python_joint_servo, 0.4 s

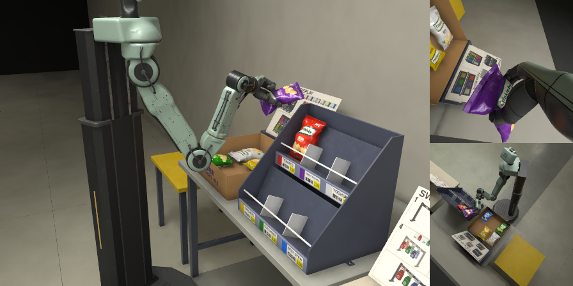R joints -46 23 136 36 -90 -74, 375 487 1171, 59 62 -51, -62 76 20, 70, tips 20 12 149, 30 102 150, 8 101 150, -13 49 78. Torso joints 620. Base. Camera 1146 -1014 1562, -56 76 -33, 81 59 -1
arm.servo_j([-0.804, 0.401, 2.371, 0.629, -1.563, -1.284])
arm.gripper.move(0.070)
arm.move_thumb(0.020, 0.012, 0.149)
arm.move_index(0.030, 0.102, 0.150)
arm.move_middle(0.008, 0.101, 0.150)
arm.move_ring(-0.013, 0.049, 0.078)
torso.move(0.620)
base.move(0.000, 0.000, 0.000)

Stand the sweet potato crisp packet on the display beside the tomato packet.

arm.servo_j([-0.694, 0.444, 2.458, 0.492, -1.534, -0.772])
arm.gripper.move(0.068)
arm.move_thumb(0.019, 0.014, 0.149)
arm.move_index(0.030, 0.101, 0.150)
arm.move_middle(0.008, 0.099, 0.149)
arm.move_ring(-0.013, 0.049, 0.079)
